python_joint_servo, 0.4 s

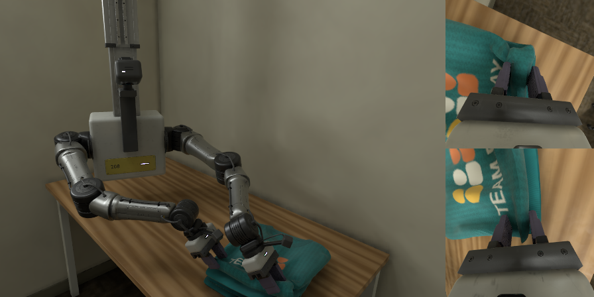R joints 77 -8 -81 52 73 -55 26, 647 196 97, 30 50 -81, 59 -77 -26, 34. L joints 87 19 -103 40 61 -64 -111, 795 312 97, 47 42 -78, 60 -80 -6, 34. Torso joints 210. Base. Camera 1375 -84 690, -89 35 -29, 36 93 3
right.servo_j([1.347, -0.136, -1.407, 0.908, 1.279, -0.957, 0.449])
right.gripper.move(0.034)
left.servo_j([1.514, 0.325, -1.794, 0.698, 1.056, -1.122, -1.932])
left.gripper.move(0.034)
torso.move(0.210)
base.move(0.000, 0.000, 0.000)

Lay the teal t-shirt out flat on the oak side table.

right.servo_j([1.382, -0.113, -1.431, 0.928, 1.313, -0.965, 0.452])
left.servo_j([1.527, 0.299, -1.785, 0.674, 1.062, -1.136, -1.942])
